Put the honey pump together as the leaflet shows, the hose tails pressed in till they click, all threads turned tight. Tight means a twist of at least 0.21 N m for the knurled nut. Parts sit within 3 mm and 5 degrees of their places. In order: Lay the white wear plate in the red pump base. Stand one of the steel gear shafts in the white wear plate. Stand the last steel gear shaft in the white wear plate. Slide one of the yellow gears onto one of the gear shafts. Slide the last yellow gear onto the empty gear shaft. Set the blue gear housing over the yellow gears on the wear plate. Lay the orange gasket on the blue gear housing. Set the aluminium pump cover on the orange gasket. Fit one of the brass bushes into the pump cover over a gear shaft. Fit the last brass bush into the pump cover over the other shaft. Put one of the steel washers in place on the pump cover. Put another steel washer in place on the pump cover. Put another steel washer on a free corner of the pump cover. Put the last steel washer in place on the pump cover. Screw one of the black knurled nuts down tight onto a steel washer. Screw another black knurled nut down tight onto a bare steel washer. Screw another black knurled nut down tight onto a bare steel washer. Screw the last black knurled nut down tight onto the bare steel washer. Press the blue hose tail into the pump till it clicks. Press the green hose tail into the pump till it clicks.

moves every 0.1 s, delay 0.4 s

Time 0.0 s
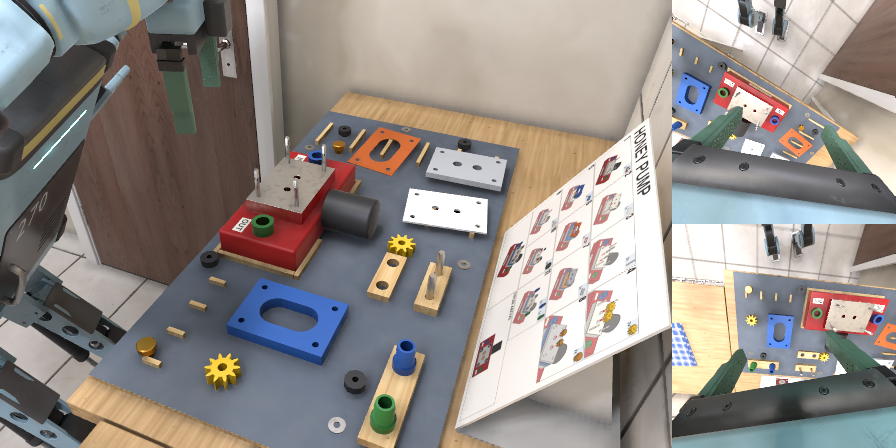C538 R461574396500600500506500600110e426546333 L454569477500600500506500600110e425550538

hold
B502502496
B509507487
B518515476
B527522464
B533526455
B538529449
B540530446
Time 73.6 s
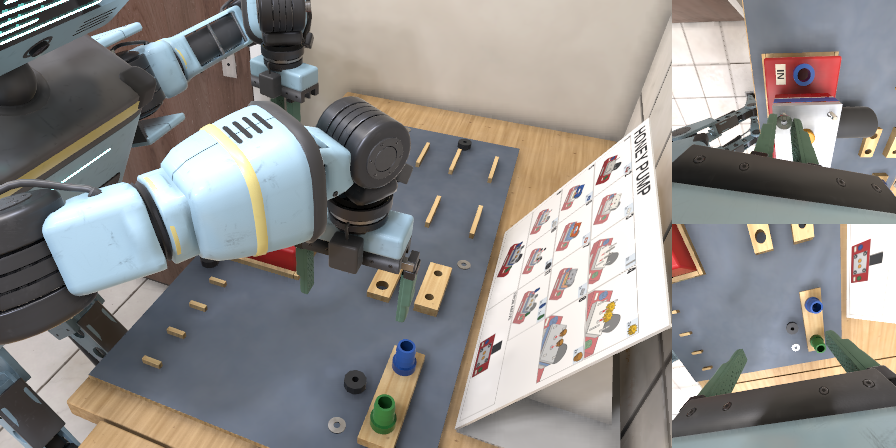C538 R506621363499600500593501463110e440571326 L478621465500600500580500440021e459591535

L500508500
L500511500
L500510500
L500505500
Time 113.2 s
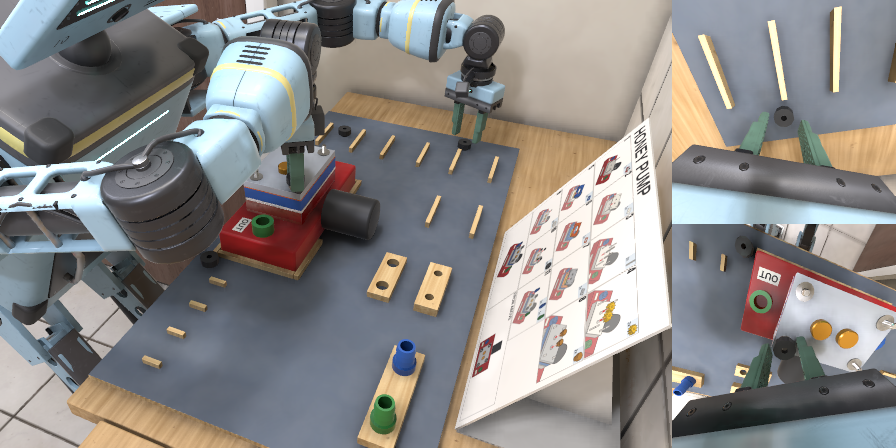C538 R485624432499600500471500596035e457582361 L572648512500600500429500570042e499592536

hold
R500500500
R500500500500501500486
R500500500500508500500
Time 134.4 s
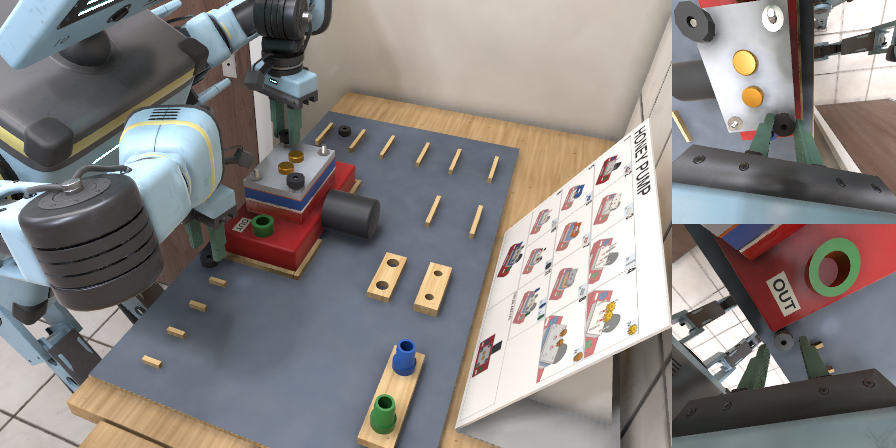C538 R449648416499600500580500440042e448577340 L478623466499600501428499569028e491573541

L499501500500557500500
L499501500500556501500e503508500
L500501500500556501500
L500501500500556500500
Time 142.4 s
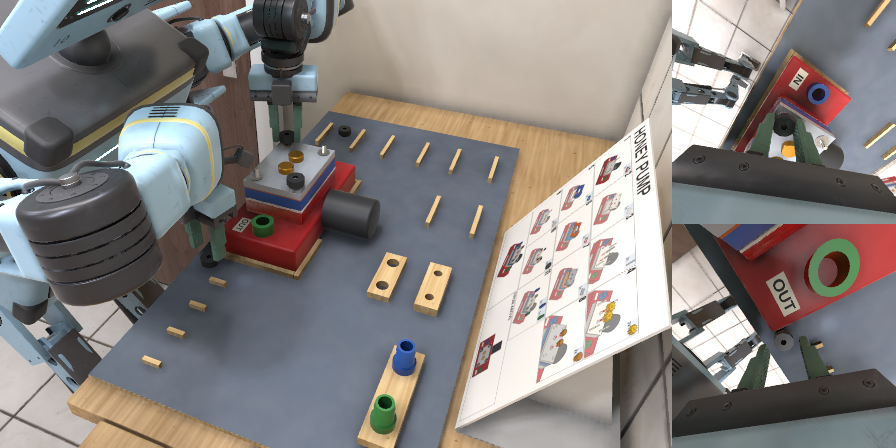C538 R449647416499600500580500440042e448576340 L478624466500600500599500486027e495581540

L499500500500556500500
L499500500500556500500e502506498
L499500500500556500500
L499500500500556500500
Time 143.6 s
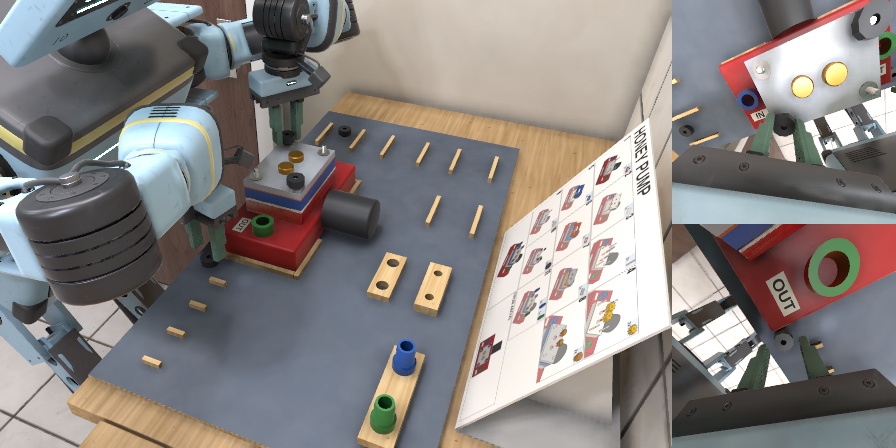C538 R449648416499600500580500440042e448576340 L478624466499600500411499454027e499592536

hold
L499500500500492500510
L499500500500481500508e498493503
L500500500500464500500
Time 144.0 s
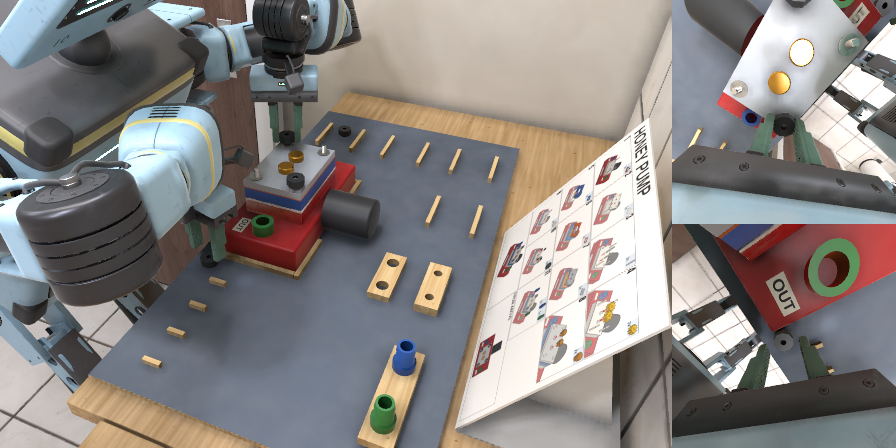C538 R449647416499600500580500440042e448576340 L478624466500600500400500497027e500595535

L501500500500451500500
L501500500500446500500
L500500500500445500500e497491504
L500500500500444500500
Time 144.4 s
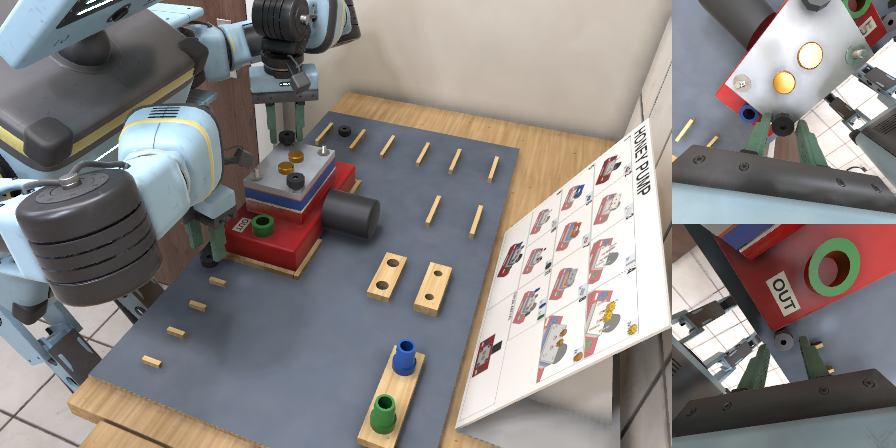C538 R449648416499600500580500440042e448576340 L478624466500600500403500477035e499593535

L500500500500444500500
L500499500500444500500e496490504
L500500500500444500500
L500500500500444500500
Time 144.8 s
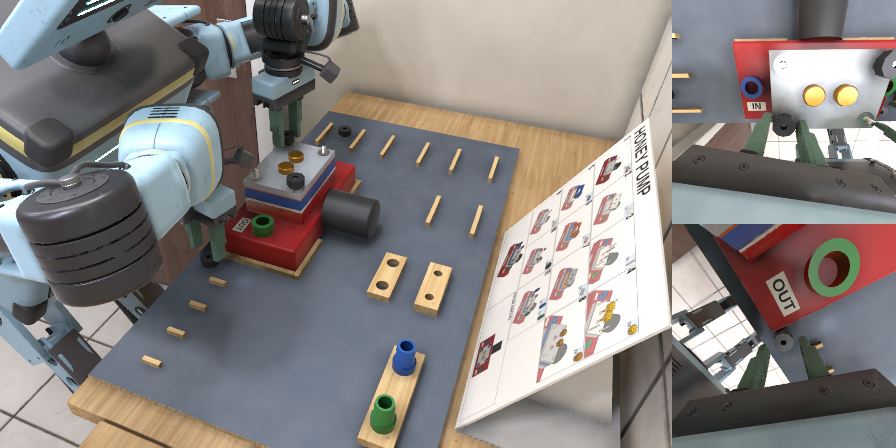C538 R449648416499600500580500440042e448576340 L478624466499600500450500413035e498590537

L500500500500444500500e497492502
L500500500501445500500
L500500500501444500500
L500500500500444500500e497493503
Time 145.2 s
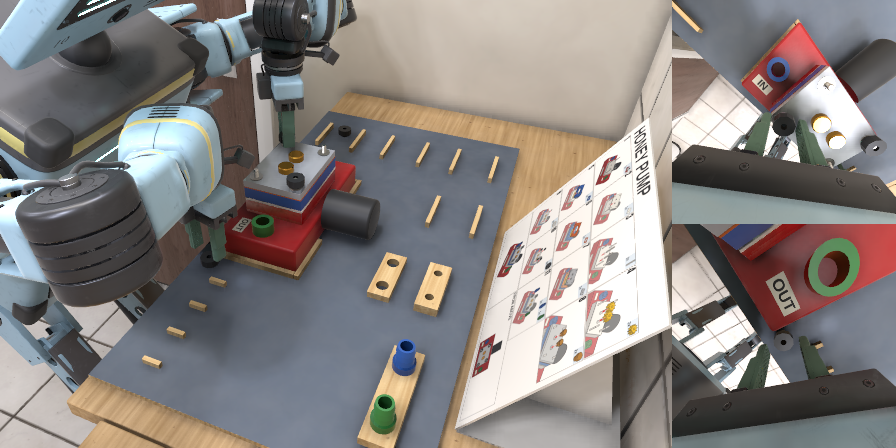C538 R449647416499600500580500440042e448576340 L478624466500600500532500405035e497587538

L500500500499444500500
L500500500500444500500e496490502
L500500500500445500500
L500499500500445500500
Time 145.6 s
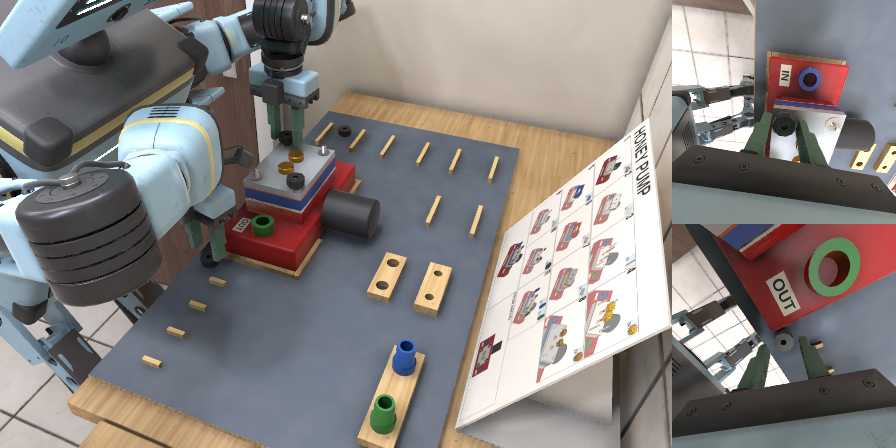C538 R449648416499600500580500440042e448576340 L478624466500600501592500461035e496584539

L500500500500444500500
L500500500500444500500e496491502
L500500500500445500500
L500499500500444500500
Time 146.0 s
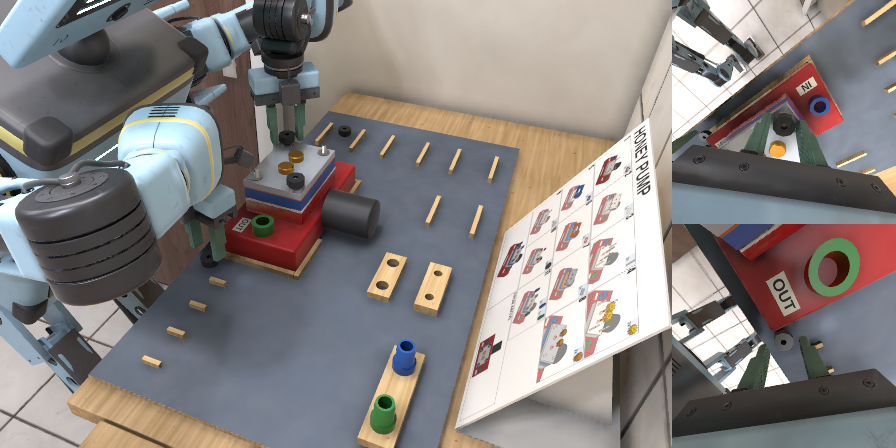C538 R449647416499600500580500440042e448576340 L478624466500600500591500542035e494580540

L500500500500444500500e496492501
L500500500500444500500
L500500500500444500500
L500500500500444500500
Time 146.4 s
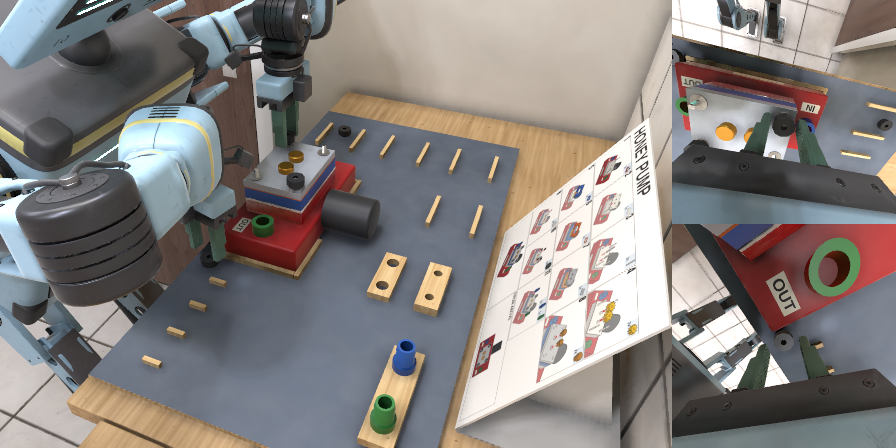C538 R449647416499600500580500440042e448576340 L478624466500600501529499596035e493577541

L500500500500448500500e496492501
L500500500500468499500
L500500500500489499500
hold
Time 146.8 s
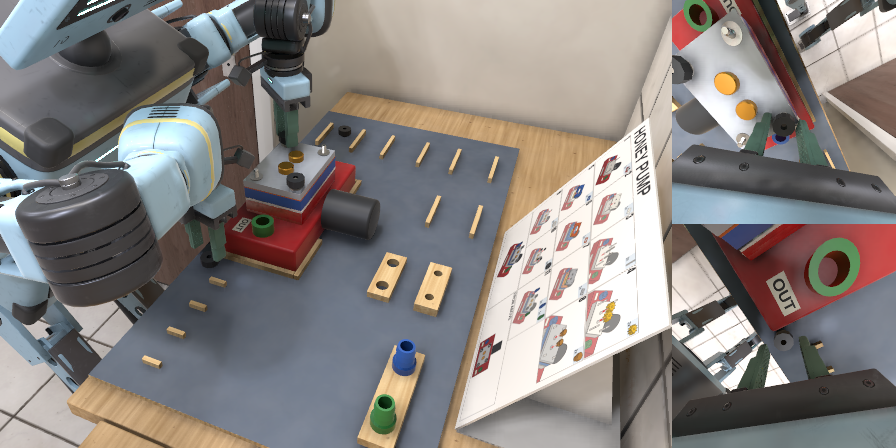C538 R449647416499600500580500440042e448576340 L478624466499600501447499585035e491574541

hold
L500500500500509500486
L500500500500519500500
L500500500500535501500
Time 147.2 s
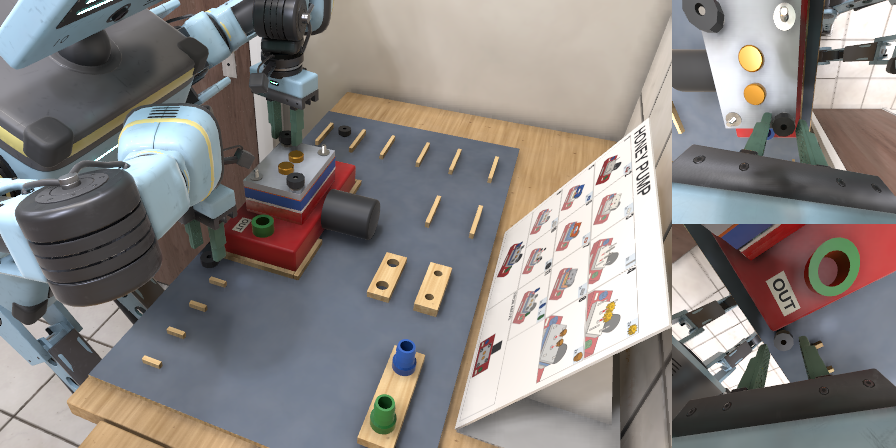C538 R449647416499600500580500440042e448576340 L478624466500600501418500558035e490571541

L500500500500549501500e502504498
L500500500500554500500
L500500500500555500500
L500500500500556500500
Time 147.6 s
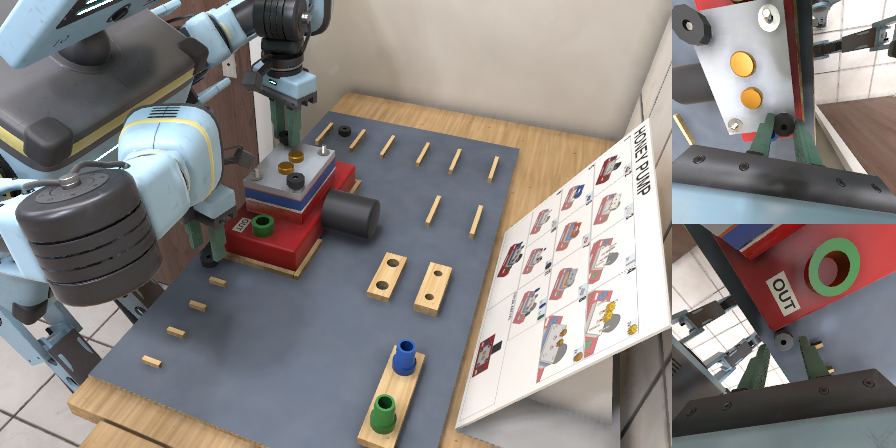C538 R449647416499600500580500440042e448576340 L478624466500600501432500573027e491572541

L500500500500556500500e503507498
L500500500500556500500
L500500499500556500500
L500500500500556500500e503507498
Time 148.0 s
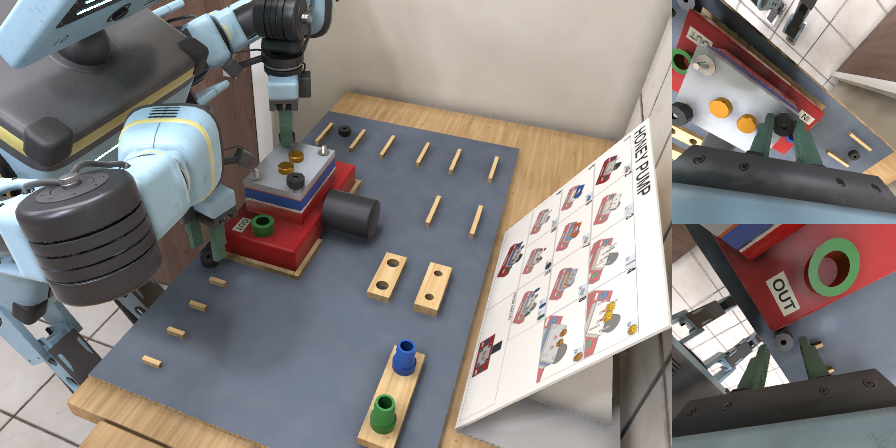C538 R449647416499600500580500440042e448576340 L478624466500600500507500600027e492575541

L500500500500556500500
L500500500500556500500e502505497
L500500500500556500500
L500500499500555500500
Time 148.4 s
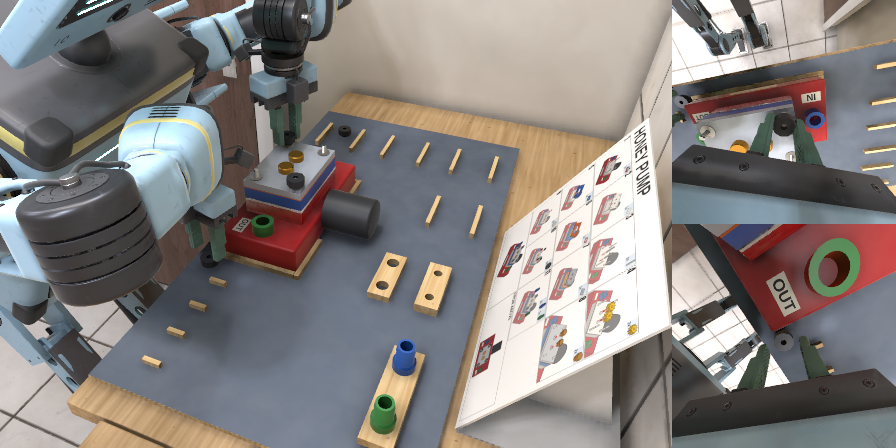C538 R449647416499600500580500440042e448576340 L478624466500600500579500561027e494579541

L500500500500555500500e502505497
L500500500500556500500
L499500500500556500500
L499500500500556500500
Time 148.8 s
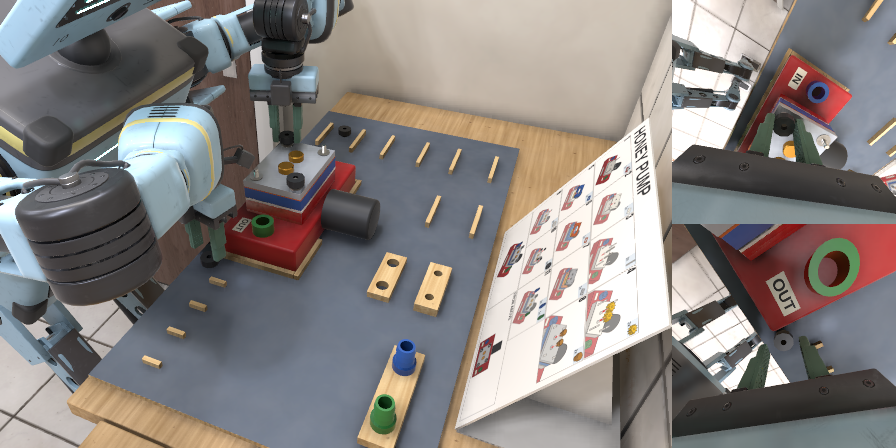C538 R449647416499600500580500440042e448576340 L478624466500600500598500482027e495582540

L499500500500556500500e503507497
L499500500500556500500
L499500500500556500500
L499500500500556500500e503507497
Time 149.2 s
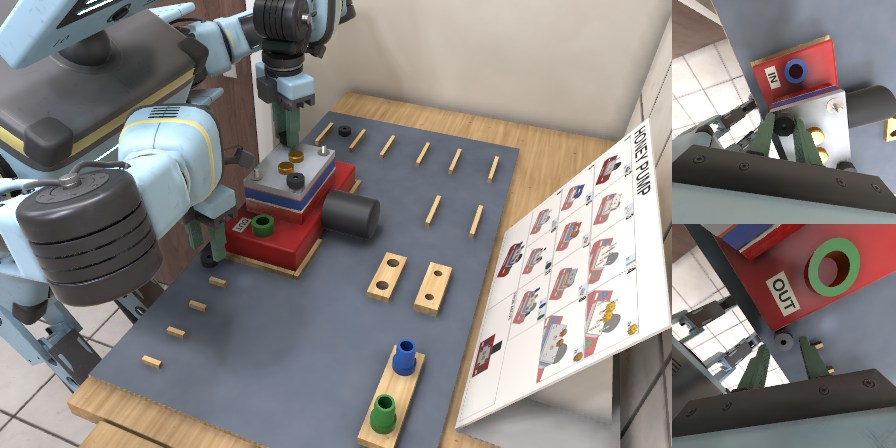C538 R449647416499600500580500440042e448576340 L478624466500600500552500415027e496585539

L499500500500556500500
L499500500500555500500e502505496
L499500500500556500500
L499500500500556500500
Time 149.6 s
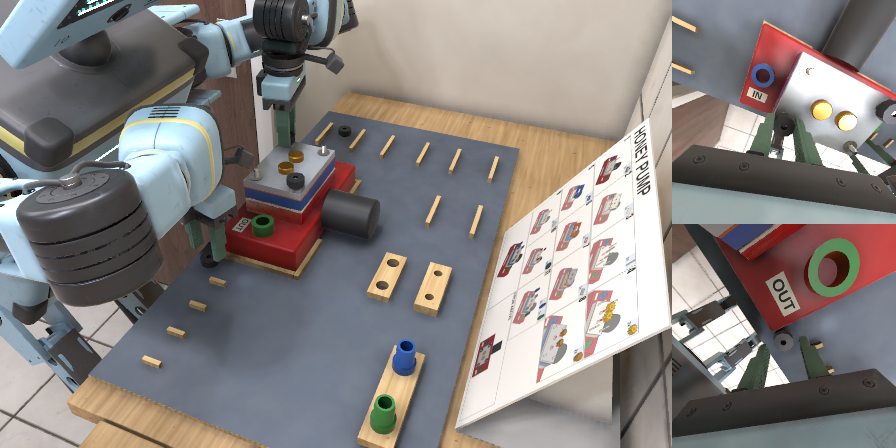C538 R449647416499600500580500440042e448576340 L478624466499600500470500404027e498589538

L499500500500552500500
L499500500500532500500e501503499
L499500500500512500500
hold
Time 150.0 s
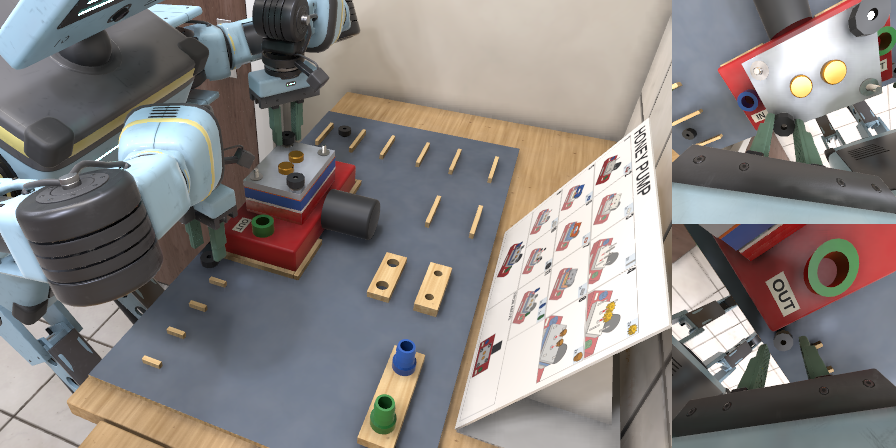C538 R449647416499600500580500440042e448576340 L478624466500600500409500458027e499592536

hold
L499500500500491500510
L499500500500480500508
L500500500500465500500
